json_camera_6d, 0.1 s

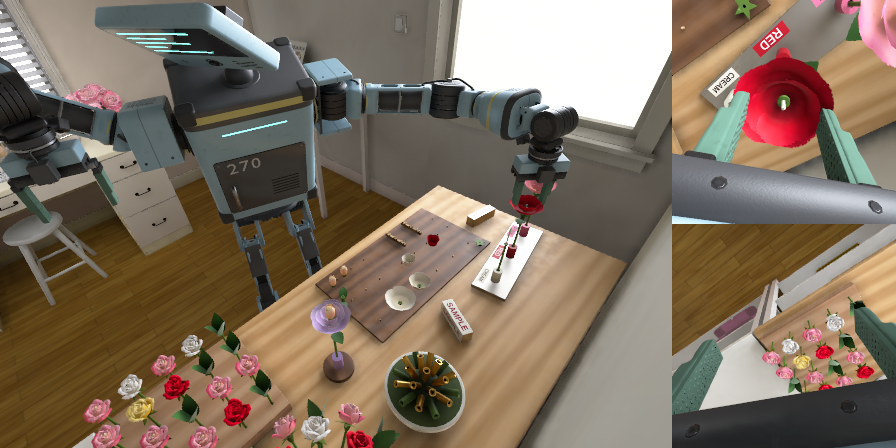R -498 -33 662, 9 77 63, 93 -30 23, 110. L 506 -65 894, 9 77 63, 99 -4 -10, 56. Base. Camera 780, -9 -77 -63
{"right": {"position": [-0.498, -0.033, 0.662], "rotation": [-0.366, -0.566, 0.739, 0.927, -0.297, 0.232], "gripper": 0.110}, "left": {"position": [0.506, -0.065, 0.894], "rotation": [0.054, -0.637, 0.769, 0.995, -0.035, -0.098], "gripper": 0.056}, "base": [0.000, 0.000, 0.000]}

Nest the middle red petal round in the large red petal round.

{"right": {"position": [-0.498, -0.034, 0.662], "rotation": [-0.366, -0.566, 0.739, 0.927, -0.297, 0.232], "gripper": 0.110}, "left": {"position": [0.506, -0.065, 0.894], "rotation": [0.054, -0.637, 0.769, 0.995, -0.035, -0.099], "gripper": 0.066}, "base": [0.000, 0.000, 0.000]}
